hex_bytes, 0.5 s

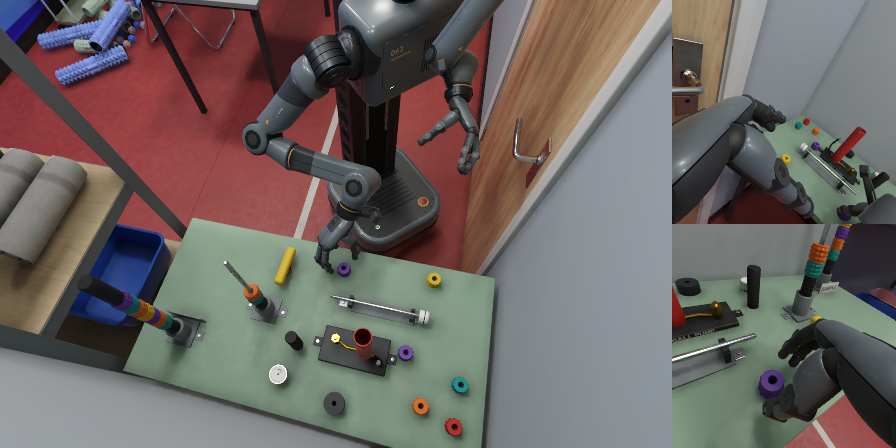R -64 1001 396, 17 91 -38, -91 0 -41, 58, tips 17 9 124, 27 84 125, 6 83 125, -13 40 66. L 190 787 575, -61 50 -62, -70 3 71, 96, tips 17 13 122, 29 -106 123, 6 -107 125, -18 -107 121. Base. Camera 1051, -7 89 45, 100 8 0

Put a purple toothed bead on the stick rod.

7F87FF91E80080080078A8008168017FC7F08008007EC801800800800800800800800800800000800800800800800800800800800800800800800800800
